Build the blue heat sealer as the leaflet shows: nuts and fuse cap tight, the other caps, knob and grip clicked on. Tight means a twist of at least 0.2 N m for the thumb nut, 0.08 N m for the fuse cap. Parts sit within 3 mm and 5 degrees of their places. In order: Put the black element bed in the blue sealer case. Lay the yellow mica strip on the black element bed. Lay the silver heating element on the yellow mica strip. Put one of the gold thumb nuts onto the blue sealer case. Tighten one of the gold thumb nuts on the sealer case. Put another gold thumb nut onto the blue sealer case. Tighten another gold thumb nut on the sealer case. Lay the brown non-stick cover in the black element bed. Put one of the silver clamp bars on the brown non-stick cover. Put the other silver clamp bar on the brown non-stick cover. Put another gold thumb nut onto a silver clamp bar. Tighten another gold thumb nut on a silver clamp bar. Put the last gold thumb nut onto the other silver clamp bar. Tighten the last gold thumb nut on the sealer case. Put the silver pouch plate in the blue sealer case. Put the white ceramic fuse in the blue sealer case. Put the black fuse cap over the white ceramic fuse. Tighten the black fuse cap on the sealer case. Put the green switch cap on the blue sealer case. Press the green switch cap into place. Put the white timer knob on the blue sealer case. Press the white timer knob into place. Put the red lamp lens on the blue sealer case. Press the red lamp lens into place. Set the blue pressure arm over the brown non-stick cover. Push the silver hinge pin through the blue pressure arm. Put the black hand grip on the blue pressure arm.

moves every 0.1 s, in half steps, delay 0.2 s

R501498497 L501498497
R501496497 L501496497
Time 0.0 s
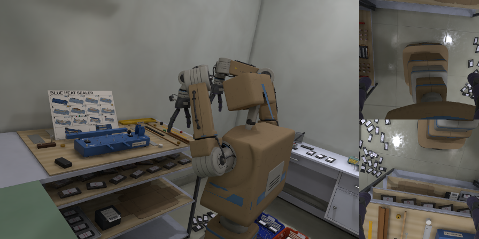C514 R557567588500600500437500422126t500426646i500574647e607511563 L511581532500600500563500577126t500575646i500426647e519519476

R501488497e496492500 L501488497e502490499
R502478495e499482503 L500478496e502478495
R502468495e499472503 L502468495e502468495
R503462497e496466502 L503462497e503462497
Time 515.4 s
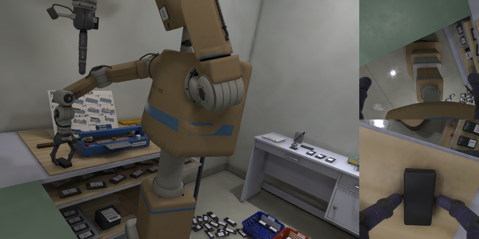C514 R380640525500600500445500416043t500470646i500530647e411538555 L433516426500600500464500593126t500575646i500426647e497449408

Rt500501500i500495500
Rt500505499i500491498
Rt500515495i500477492
Rt500525490i500465483
R504486498t500527489i500463482
R504470498t500528489i500462482
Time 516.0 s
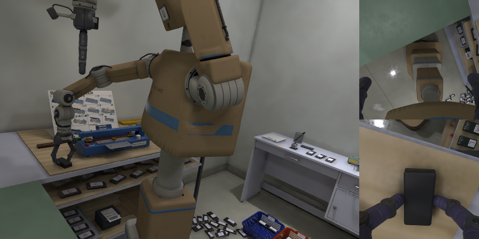C514 R380640525500600500445500416035t500474646i500525646e411538555 L433516426500600500464500593126t500575646i500426647e497449408

R503442501t500527489
R503416503500496500500
R508392512500488500500e501438537
R511382526500476500500e507428545
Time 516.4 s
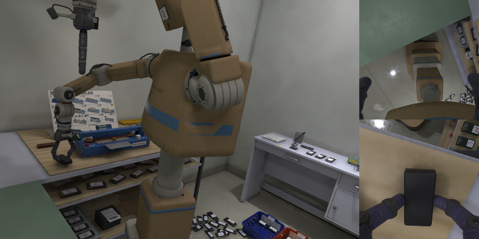C514 R380632525500600500446500416033t500475645i500524646e411532560 L433516426500600500464500593126t500575646i500426647e497449408

R517384549500454500500e516424556
R525402572501432497500e529422561 Le495504502
R534434590503414497500e541438567
R537464602501402497500e552464569
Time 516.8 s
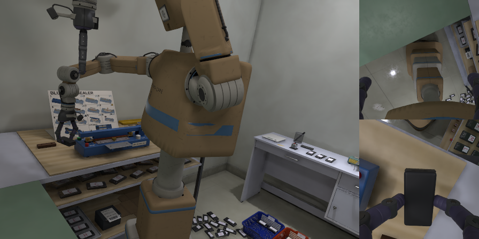C514 R382609532499600500468499405033t500475645i500524646e415516573 L433516426500600500464500593126t500575646i500426647e497449408

R537488604501400497500e558490571
R537500602502402499500 L504498498
R529510581502420499500
R525514561502438499500
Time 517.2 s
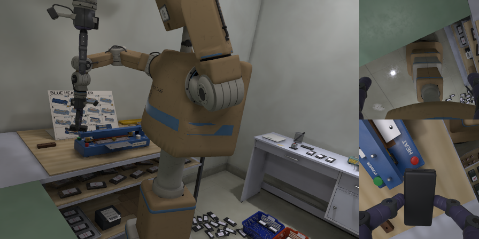C514 R389603554500600500537500407033t500475645i500524646e428512588 L433516427500600500464500593126t500575646i500426647e497448408

R515508533502464499500
hold
hold
R504496498
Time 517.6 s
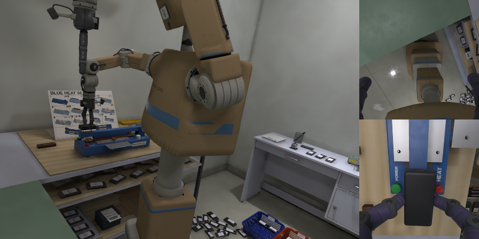C514 R393606565500600500569500427033t500475645i500524646e433514592 L433516427500600500464500593126t500575646i500426647e497448408

R504498500
R503506501493500499500
R501512502486500498500
R501512502
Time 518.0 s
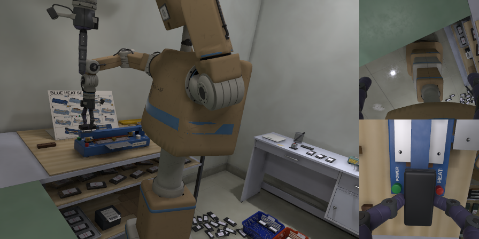C514 R393606565501600500569500427033t500475645i500524646e433514593 L433516426500600500464500593126t500575646i500426647e497448408

R503508501496500500500
R504506498
R504506498
R504506498
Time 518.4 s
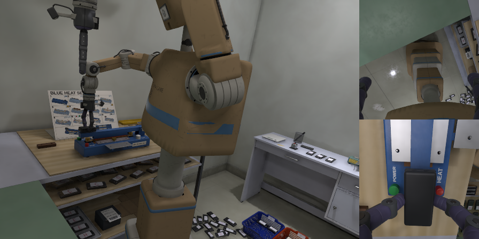C514 R393609566502600494569494427033t500475645i500524646e434515593 L433516427500600500464500593126t500575646i500426647e497448408

R504506498
R504508498
R504510498
hold
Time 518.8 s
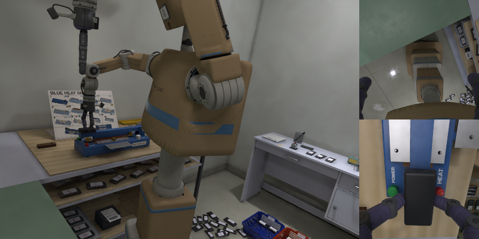C514 R393611566502600494569494428033t500475645i500525646e433515593 L433516426500600500464500593126t500575646i500426647e497448408

hold
hold
Rt500513496i500479493
Rt500499500i500499500
